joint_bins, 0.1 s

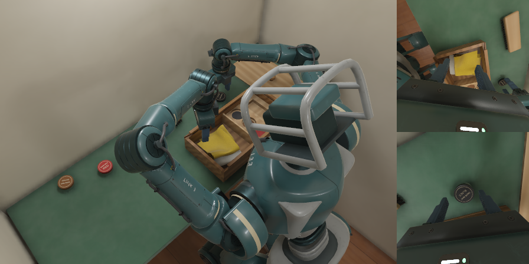R joints 88 44 -81 94 -91 98 -123, 495 -212 51, 1 0 -100, -12 -99 -1, 72. L joints 146 18 -116 111 -40 73 -49, 331 39 182, 1 0 -100, 86 -51 0, 60. Torso joints 264. Base. Camera -132 481 1013, 45 -41 -80, -69 -72 -2

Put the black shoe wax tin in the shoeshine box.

127 128 128 128 127 127 128 153 128 128 128 128 128 128 128 139 128 128 128 128
